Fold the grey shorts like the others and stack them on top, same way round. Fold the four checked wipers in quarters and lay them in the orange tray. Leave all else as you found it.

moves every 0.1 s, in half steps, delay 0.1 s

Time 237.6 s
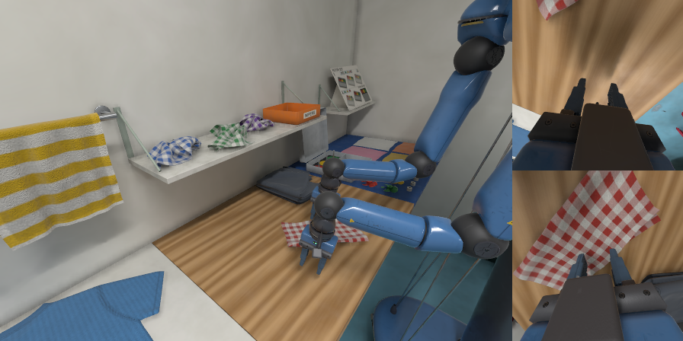C524 R550645444484599506414483548045e638592449 L531645385484598506586517452044e616593355

B503465553
B502469547
B502474540
B501479532
B501484525
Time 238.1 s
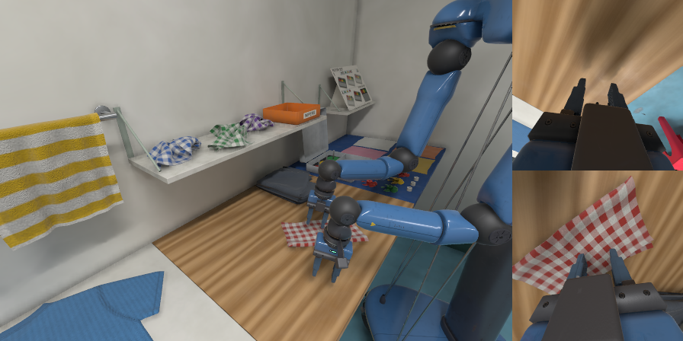C524 R545645438483599502406483530045e631592460 L538645377483598503594517470044e627593364

B500488517
B500494509
hold
hold
hold
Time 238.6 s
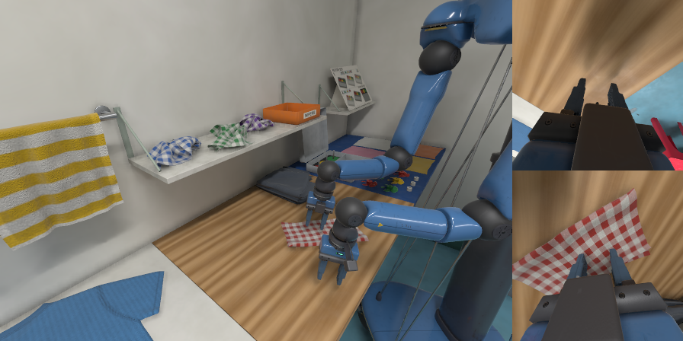C524 R544645436483599501405483525045e629592463 L541645375483598502595517475044e630593367

hold
hold
hold
R499498502 L499498504
R495498503 L496498509502498499500
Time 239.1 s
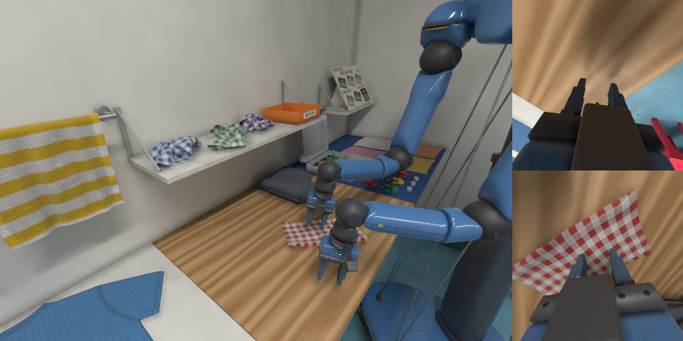C524 R544645436483599501405483525045e629592463 L541645374483598502595517475044e630593367

R489498505498498499500 L493498519
R485496506497496497500 L489498530503498497500
R480496510495494497500 L486496539503496495500
R477496514495494497500 L481494546505494497500
R473496516495494497500 L481496551505494497500
